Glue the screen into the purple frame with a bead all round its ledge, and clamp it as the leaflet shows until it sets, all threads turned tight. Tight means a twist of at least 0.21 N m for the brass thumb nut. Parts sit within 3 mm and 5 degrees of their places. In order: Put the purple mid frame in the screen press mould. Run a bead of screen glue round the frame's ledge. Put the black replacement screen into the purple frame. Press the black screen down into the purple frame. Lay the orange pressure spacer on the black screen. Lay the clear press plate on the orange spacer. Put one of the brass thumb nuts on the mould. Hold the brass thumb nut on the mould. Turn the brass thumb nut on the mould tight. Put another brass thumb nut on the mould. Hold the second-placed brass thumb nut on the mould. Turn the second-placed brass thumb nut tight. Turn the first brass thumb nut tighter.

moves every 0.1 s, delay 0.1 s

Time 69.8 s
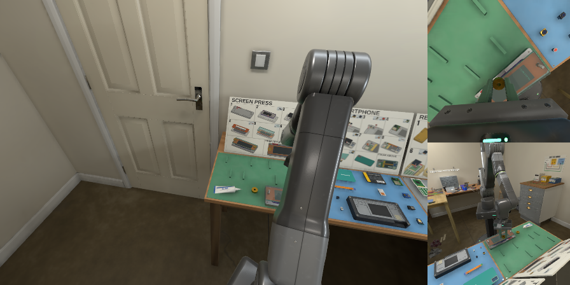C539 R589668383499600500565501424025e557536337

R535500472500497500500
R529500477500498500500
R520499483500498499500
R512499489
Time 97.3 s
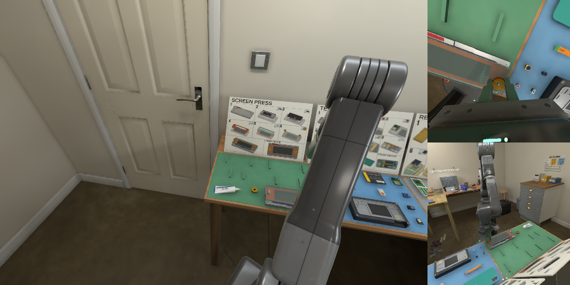C539 R605675370500600500600500506025e567538336

R499500500500529500500
R499500500500510500500
hold
hold
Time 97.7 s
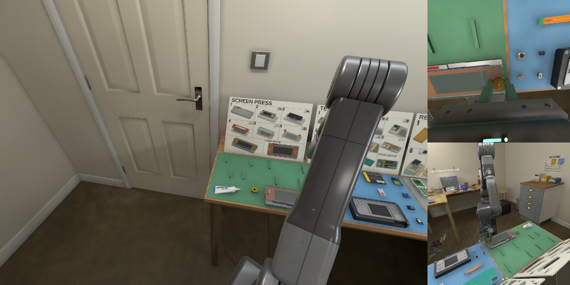C539 R605675370500600500598500479025e567538336

R499500500500499500514
hold
hold
hold
R500499499
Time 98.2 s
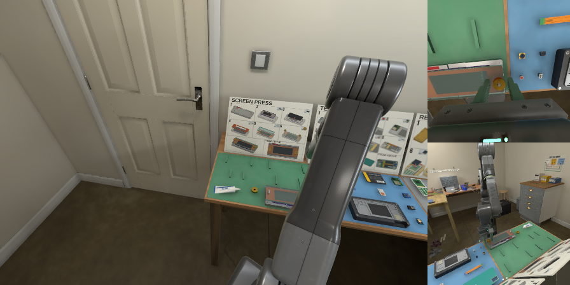C539 R605675370500600500598500480039e567539336

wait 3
R500494499
R499488499500499500500
R495482501500493500500
R490479502500485500500
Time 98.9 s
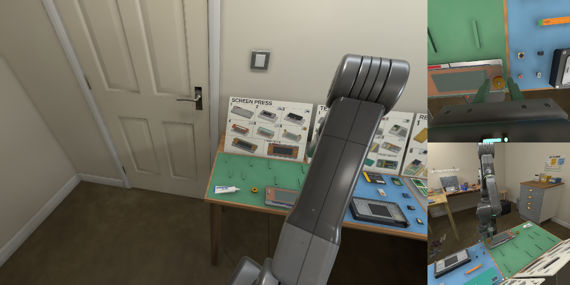C539 R604671370500600500598500482039e566536334

R484485504500475500500
R479494505500467500500
R477500506500463500500
R476501506500462500500
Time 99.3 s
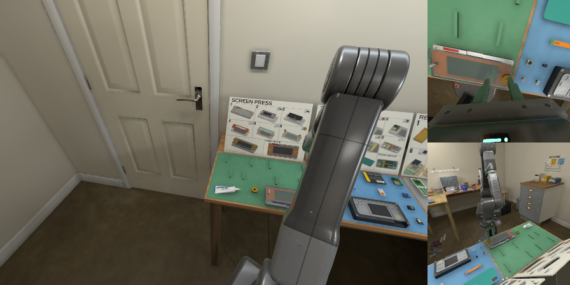C539 R597666372500600500597500523039e560533332

R476501505500463500500
R477500505501463501500
R477500505501462501500
R476501506500462500500
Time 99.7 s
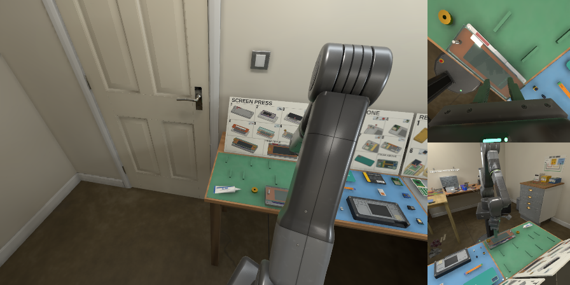C539 R587667375500600500569500573039e554532333

R476501506500463500500
R476501506500463500500
R477500505500463500500
R477500505500462501500
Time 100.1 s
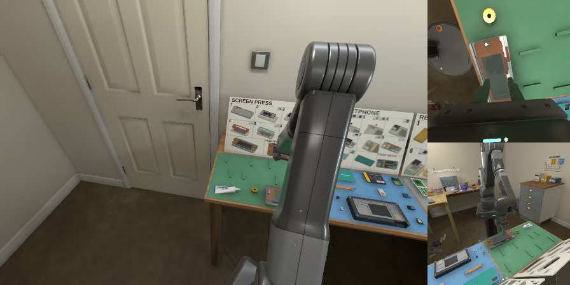C539 R576668378501600500518500598039e548532335

R477501505500462501500
R476501505500463500500
R476501505500463500500
R477500505500462500500
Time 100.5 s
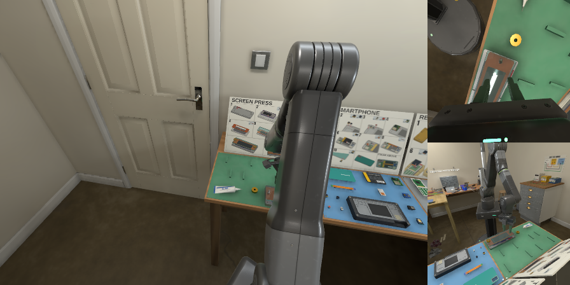C539 R566668381500600500461500592039e542532336

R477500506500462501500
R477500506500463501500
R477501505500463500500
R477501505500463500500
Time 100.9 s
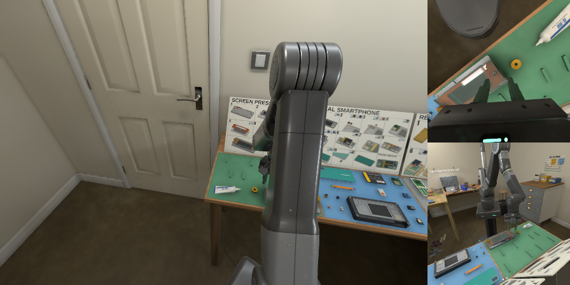C539 R556669384500600499417500556039e536532337

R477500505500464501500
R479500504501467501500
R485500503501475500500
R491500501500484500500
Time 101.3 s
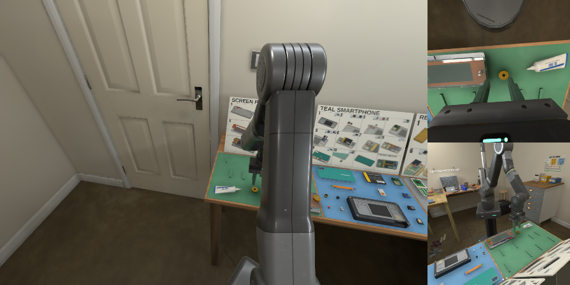C539 R546669386500600500400500507039e531533338

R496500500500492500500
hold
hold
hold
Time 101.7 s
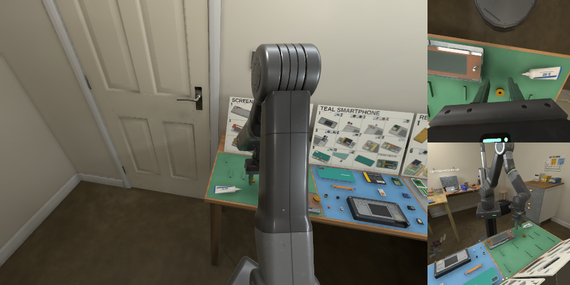C539 R545669387500600500400500497039e531533338

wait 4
R500499503500497500500
R500500509500492500500
R500502518500484500500
R500503524500478500500
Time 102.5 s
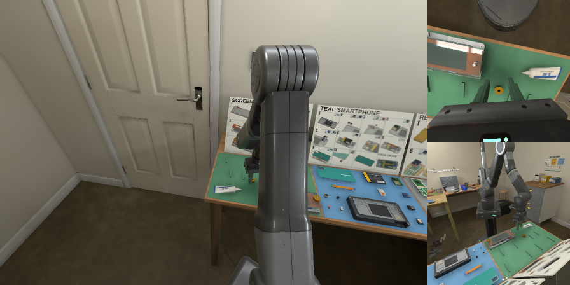C539 R545670391500600500401500483039e531535341

R500504526500478500500
R500506523500480500500
R500511514500487501500
R500514506501494501500
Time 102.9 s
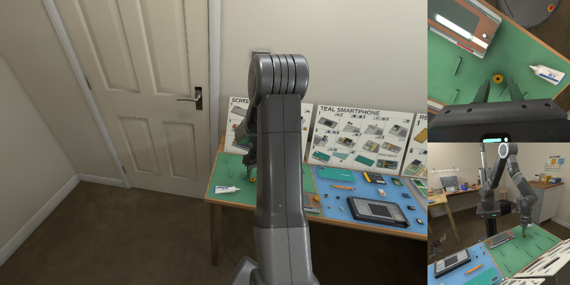C539 R545673401500600499410499456039e531541347

R501516501501498500500
R501515499
R500513498
R500510499500500500461
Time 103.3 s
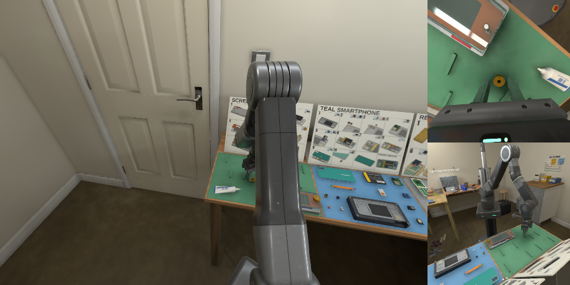C539 R545680401500600500411500455039e530545351

R500505499
R500501499
hold
hold
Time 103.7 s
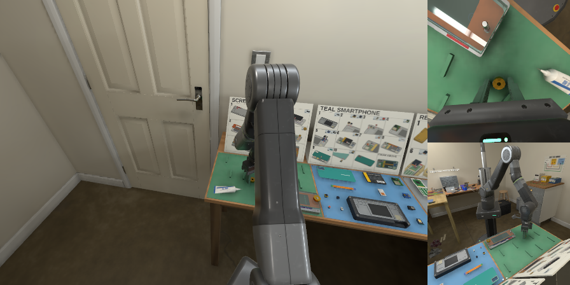C539 R545682401500600499411500455027e530546352

hold
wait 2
R500493499
R500486499
R501477498
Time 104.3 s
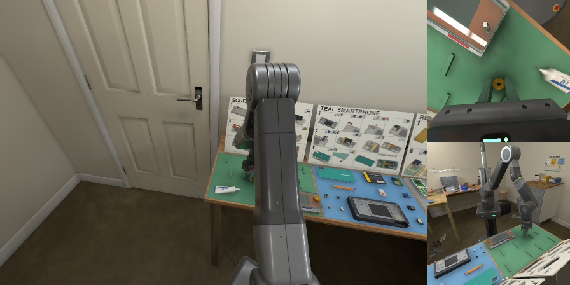C539 R545679401500600500411500455027e530544351

R501470497500498500500
R502473495500489500500
R504481492500480500500
R507490490500472500500
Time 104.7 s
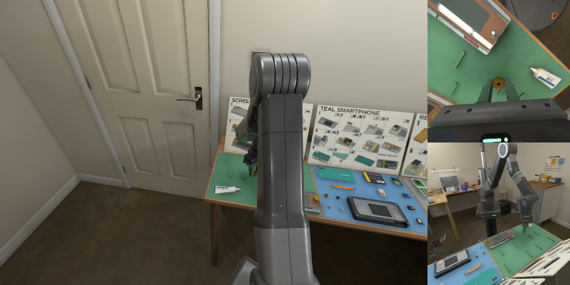C539 R546668400500600500419500441027e531537344

R508497488500466500500
R508499486500463500500
R508500485500462500500
R508500486500463500500
